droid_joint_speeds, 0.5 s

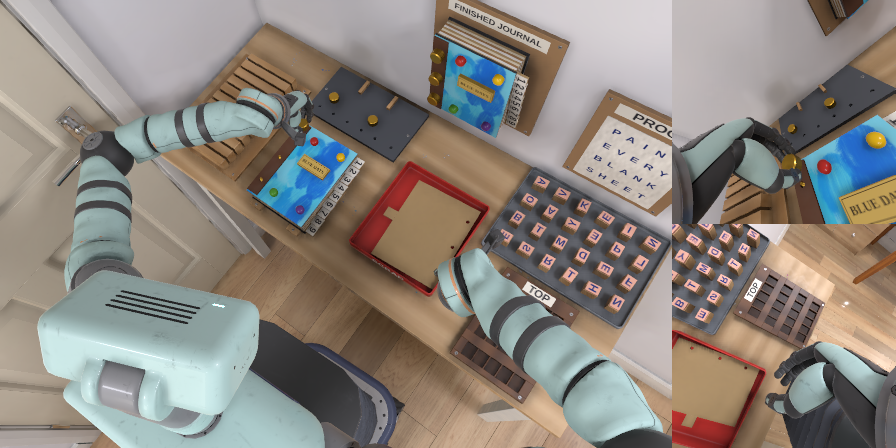R joints 133 74 -125 132 -88 59 -15, 394 -160 162, 29 64 -71, -28 -65 -71, 20, tips 13 23 104, 20 56 105, 5 56 105. L joints 58 63 -46 108 75 -96 94, 558 258 103, 1 0 -100, -98 -19 -1, 17, tips 13 -24 104, 20 -53 105, 5 -54 105. Torso joints 242. Base. Camera 163 -223 1029, 24 29 -92, 54 -83 -12

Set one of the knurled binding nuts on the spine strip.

[0.00, 0.00, 0.00, 0.00, 0.00, 0.00, 0.00, 0.75, 0.000, 0.000, 0.000, 0.000, 0.000, 0.000, 0.000, 0.000, 0.000, 0.04, 0.09, -0.17, 0.33, 0.28, -0.73, 1.24, 0.98, 0.000, 0.000, 0.000, 0.000, 0.000, 0.000, 0.000, 0.000, 0.000, 0.000, 0.000, 0.000, 0.000]
